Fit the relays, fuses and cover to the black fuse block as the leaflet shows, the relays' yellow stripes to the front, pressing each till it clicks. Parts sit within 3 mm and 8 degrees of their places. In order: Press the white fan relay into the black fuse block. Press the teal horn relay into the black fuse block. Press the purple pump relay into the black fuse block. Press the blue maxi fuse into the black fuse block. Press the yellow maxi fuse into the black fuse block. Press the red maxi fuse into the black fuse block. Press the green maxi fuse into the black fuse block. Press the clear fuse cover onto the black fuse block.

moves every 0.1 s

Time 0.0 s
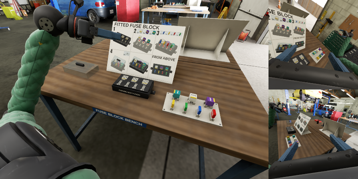C540 R651526311445519581573464558110e670627210 L483537369594528520528472408110e359621337

R500499499500500500460 L500499499
R496501501499501500460 L496498499
R490503503498503501460 L490496500
R480508509496506502460 L480493502
R469514515494510502469 L469491504
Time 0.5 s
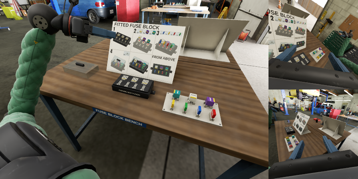C540 R645529314449522583577468555053e670627209 L478535370594528520528471408110e359623336

R461519519492513503500e500500498 L459489505
R457520521491514503500e501497504 L455488506
R456521522490515504500e502494510 L457488506
R456521521490515504500e503491517 L463489505
R456522521490515504500e502492526 L472491503
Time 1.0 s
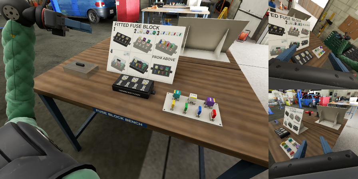C540 R623540325470535589591481538045e671625211 L457530373594528520528471408110e361628333

R457521520490515503500e500491536 L483494501
R456522520489515503500e497491545 L491495500
R455522520490515504500
R455522520490515504500
R456521520490515504500
